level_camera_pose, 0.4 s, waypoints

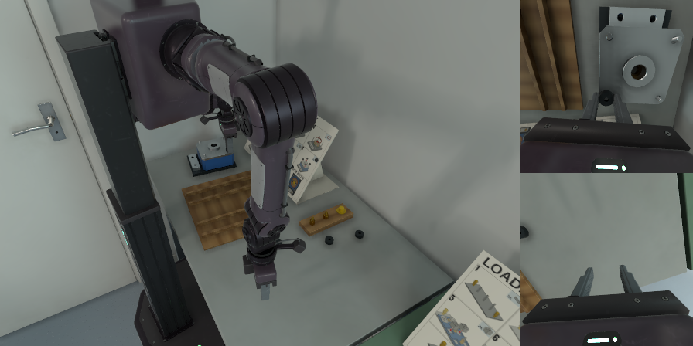R -7 755 508, 0 100 0, 18 0 -98, 48. L -137 749 1138, 0 100 0, -30 0 95, 27. Base. Camera 1590, -1 61 79, 100 2 0
R498689377500600500518500402048 L466687535500600500470500595027 B500500500

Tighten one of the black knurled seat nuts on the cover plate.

L465687535500600500517500599000
